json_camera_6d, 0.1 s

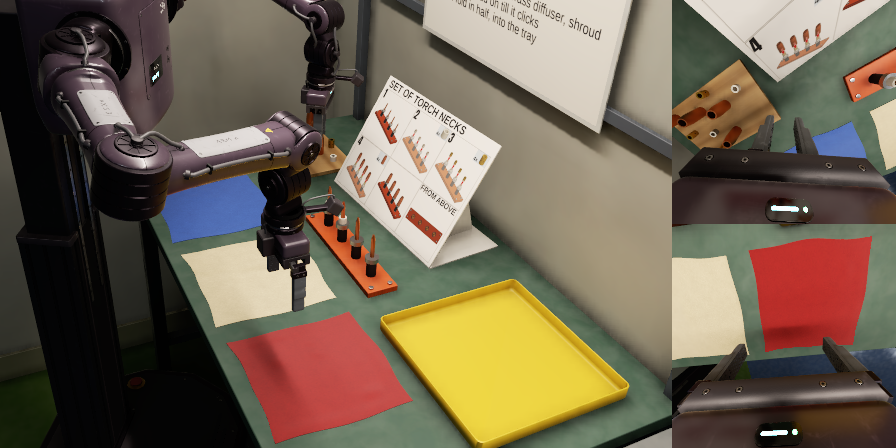R -89 104 1323, -3 84 54, 41 51 -76, 110. L -40 -224 1860, -4 84 54, -18 52 -83, 28. Base. Camera 970, 3 -84 -54
{"right": {"position": [-0.089, 0.104, 1.323], "rotation": [0.911, -0.199, 0.360, 0.410, 0.508, -0.757], "gripper": 0.110}, "left": {"position": [-0.040, -0.224, 1.860], "rotation": [0.982, 0.130, -0.136, -0.185, 0.524, -0.831], "gripper": 0.028}, "base": [0.000, 0.000, 0.000]}

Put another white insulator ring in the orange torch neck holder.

{"right": {"position": [-0.088, 0.104, 1.323], "rotation": [0.911, -0.199, 0.360, 0.410, 0.508, -0.757], "gripper": 0.110}, "left": {"position": [-0.025, -0.244, 1.898], "rotation": [0.982, 0.130, -0.136, -0.184, 0.528, -0.829], "gripper": 0.028}, "base": [0.000, 0.000, 0.000]}
